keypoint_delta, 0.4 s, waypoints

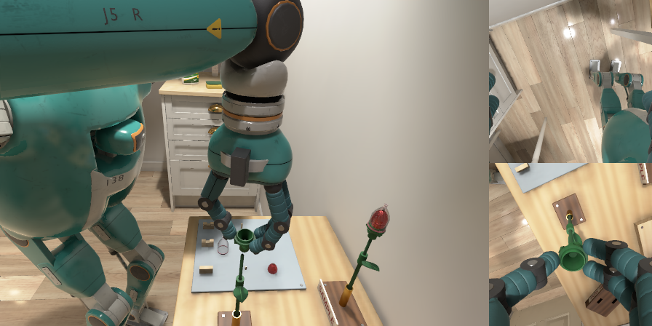R 16 239 243, 1 100 0, 97 -1 -26, 20, tips 0 -18 145, 12 19 146, -12 19 147. L 27 70 853, 0 100 0, -27 0 -96, 126, tips 0 75 145, 12 -74 147, -12 -74 147. Base. Camera 477, 3 49 87, 100 -7 0

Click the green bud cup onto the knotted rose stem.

R501508504509500489481501497t500503499i500498499m500497499 L500500500 B500500500
